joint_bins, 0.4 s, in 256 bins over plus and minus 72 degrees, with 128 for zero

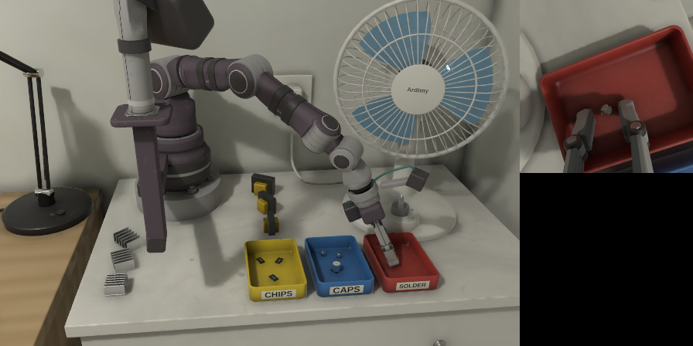R joints 44 74 4 52 -13 33 152, 349 -241 803, 42 -5 -90, -11 -99 0, 23. Camera 84 -866 1263, 8 89 -44, 100 -9 0

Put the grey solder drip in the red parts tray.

128 122 128 131 128 130 129 64
